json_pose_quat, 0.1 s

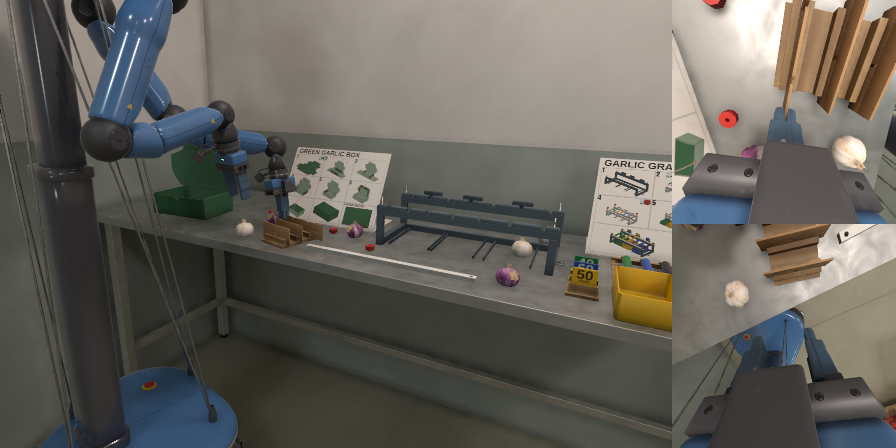R 269 -190 166, 21 0 -98, 0 -100 0, 51. L 468 -145 56, 0 -18 -98, -100 0 0, 2. Base. Camera -437 -1263 435, 69 67 -27, 70 -71 1
{"right": {"position": [0.269, -0.190, 0.166], "rotation": [0.001, 0.995, 0.000, 0.104], "gripper": 0.051}, "left": {"position": [0.468, -0.145, 0.056], "rotation": [0.061, 0.704, -0.705, 0.063], "gripper": 0.002}, "base": [0.000, 0.000, 0.000]}

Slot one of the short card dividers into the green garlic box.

{"left": {"position": [0.468, -0.145, 0.062], "gripper": 0.000}}
